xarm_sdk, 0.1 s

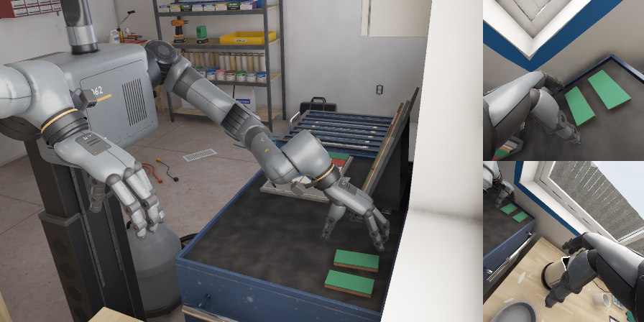R 418 -333 271, 0 0 -100, 100 0 0, 96, tips 17 -13 122, 29 106 123, 6 107 125, -18 107 121. L 691 29 49, 1 2 -100, -99 -11 -1, 96, tips 17 11 122, 29 -105 124, 6 -105 124, -13 -40 66. Base. Camera 845 -728 597, -43 80 -42, 89 45 -7
right.set_servo_cartesian([418.4, -332.6, 271.4, -179.7, 0.1, 90.1])
right.set_gripper_position(850)
right.move_thumb(16.9, -12.7, 121.9)
right.move_index(29.1, 106.0, 123.5)
right.move_middle(5.6, 107.0, 124.6)
right.move_ring(-18.0, 106.8, 121.1)
left.set_servo_cartesian([691.3, 28.8, 49.4, -179.4, 0.8, -83.6])
left.set_gripper_position(850)
left.move_thumb(17.1, 11.1, 122.4)
left.move_index(28.9, -104.8, 123.9)
left.move_middle(5.6, -105.4, 124.4)
left.move_ring(-13.1, -40.0, 66.5)
base.move(0.0, 0.0, 0.0)

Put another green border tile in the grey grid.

right.set_servo_cartesian([418.0, -332.2, 271.6, -179.7, 0.1, 90.1])
right.move_thumb(16.8, -12.7, 121.9)
left.set_servo_cartesian([701.3, 14.9, 41.2, -179.2, 0.5, -83.6])
left.move_thumb(17.2, 11.2, 122.4)
left.move_index(28.7, -105.5, 124.2)
left.move_ring(-13.2, -40.0, 66.6)
